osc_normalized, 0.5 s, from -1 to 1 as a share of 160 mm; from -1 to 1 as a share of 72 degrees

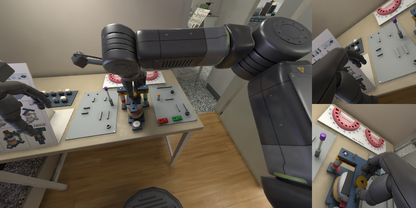R 501 2 970, 0 1 -100, 98 -20 0, 21, tips 14 28 124, 24 65 125, 6 64 125, -10 41 58, -22 40 53. L 393 248 1013, 1 0 -100, -99 -17 -1, 74, tips 15 -2 124, 24 -91 126, 7 -92 125, -10 -40 66, -21 -39 59. Base. Camera 172 -16 1247, 67 -16 -72, -20 -98 4

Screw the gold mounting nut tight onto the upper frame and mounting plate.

[0.005, 0.006, 0.004, -0.008, -0.005, -0.738, 0.87, 0.000, 0.000, 0.000, 0.000, 0.000, 0.000, 0.000, 0.000, 0.000, 0.001, 0.005, -0.008, 0.000, 0.000, 0.000, 0.000, 0.002, 0.000, 0.000, 0.000, 0.000, -0.56, 0.000, 0.000, 0.000, 0.000, 0.000, 0.000, 0.000, 0.000, 0.000, 0.000, 0.000, 0.000, 0.000, 0.000, 0.000, 0.000, 0.000, 0.000]
